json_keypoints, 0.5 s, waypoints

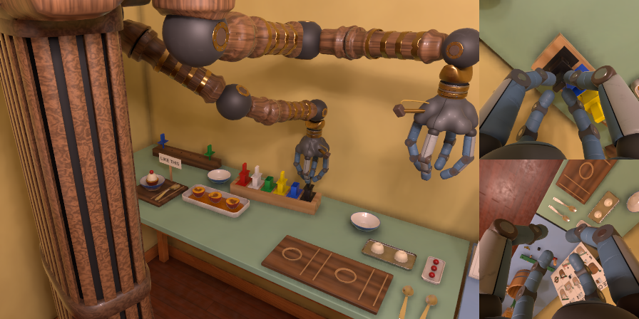R 555 -548 470, 0 0 -100, 100 9 0, 55, tips 0 -37 179, 27 0 179, 0 37 179, -27 0 179. L 770 4 143, 0 0 -100, -91 -42 0, 30, tips 0 24 179, 20 0 179, 0 -25 179, -20 0 179. Base. Camera -351 -918 898, 57 70 -43, 78 -63 1
{"right": {"points": [554.4, -548.7, 590.1, 517.1, -551.9, 470.1, 592.1, -545.0, 470.2], "thumb": [0.0, -37.5, 179.3], "index": [27.3, 0.0, 178.6], "middle": [0.3, 37.5, 179.2], "ring": [-27.4, 0.2, 179.0]}, "left": {"points": [770.2, 4.0, 262.7, 747.6, -6.4, 142.7, 792.8, 14.3, 142.7], "thumb": [0.0, 24.4, 178.8], "index": [20.1, -0.3, 178.6], "middle": [0.0, -24.9, 178.6], "ring": [-19.9, -0.3, 178.9]}, "base": [0.0, 0.0, 0.000]}

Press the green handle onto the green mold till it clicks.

{"right": {"points": [553.7, -548.9, 590.3, 516.5, -552.1, 470.2, 591.4, -545.2, 470.4], "index": [26.5, -0.2, 178.6], "middle": [0.3, 37.4, 179.2], "ring": [-27.6, 0.2, 179.1]}, "left": {"points": [727.6, 69.9, 300.7, 707.4, 60.1, 180.3, 752.4, 80.6, 181.2], "thumb": [0.0, 24.3, 178.8], "index": [20.0, -0.4, 178.6], "middle": [0.0, -25.4, 178.6], "ring": [-20.0, -0.4, 178.9]}, "base": [0.1, 0.0, 0.000]}
